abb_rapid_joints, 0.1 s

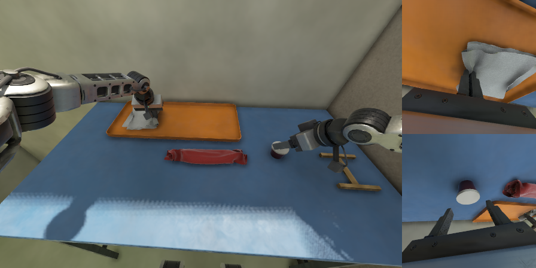R joints 93 73 -112 114 70 -38 22, 477 -271 76, 51 28 -81, -48 87 0, 76. L joints 87 24 -113 49 -88 52 -146, 661 240 28, 36 3 -93, -8 100 0, 3. Torso joints 384. Base. Camera 121 3 460, 70 3 -71, 4 -100 0
T_ROB_R: MoveAbsJ [92.8,72.6,-111.8,114.4,69.7,-38.1,21.6], vmax, fine, tool0;
T_ROB_R: g_MoveTo 76.4;
T_ROB_L: MoveAbsJ [87.0,23.6,-112.9,48.9,-87.9,52.0,-146.3], vmax, fine, tool0;
T_ROB_L: g_MoveTo 3.3;
Set_torso [384.4];
Set_base [0.0,0.0,0.0];

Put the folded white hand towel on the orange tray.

T_ROB_L: MoveAbsJ [86.8,23.5,-113.0,49.1,-88.1,51.9,-146.0], vmax, fine, tool0;
T_ROB_L: g_MoveTo 0.0;
Set_base [-0.1,0.0,0.0];
